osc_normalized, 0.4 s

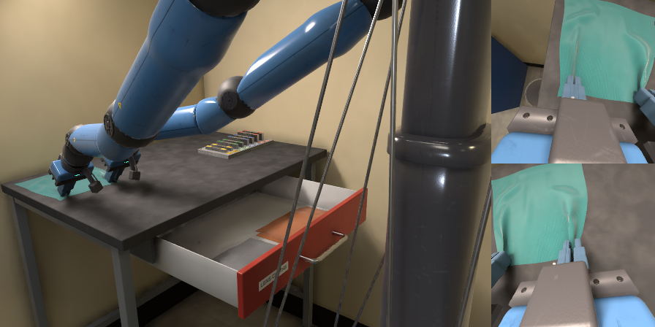R 810 -60 820, 68 -3 -73, -5 -100 0, 9. L 817 88 820, 68 -2 -73, -4 -100 0, 2. Base. Camera -260 596 1210, 61 -74 -29, -77 -63 -3

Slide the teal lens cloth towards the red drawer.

[-0.126, -0.018, 0.046, -0.001, 0.011, 0.007, 0.91, -0.127, 0.003, 0.047, 0.000, 0.014, 0.001, 0.89, 0.000, 0.000, 0.000]
